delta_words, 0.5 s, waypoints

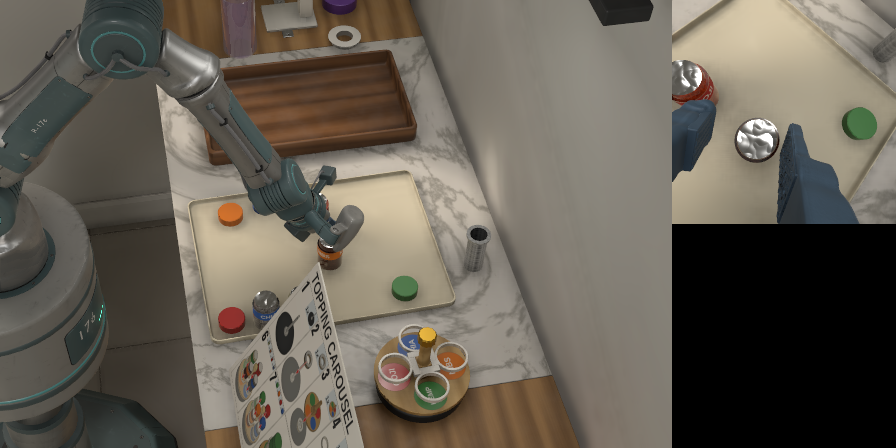R 41 1491 1241, 41 86 32, 63 -1 -78, 57. Base. Camera 1589, 2 76 65, 100 -3 0

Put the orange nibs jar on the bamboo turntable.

R right 9 down 30 away 3 tipaway 0 B500500500
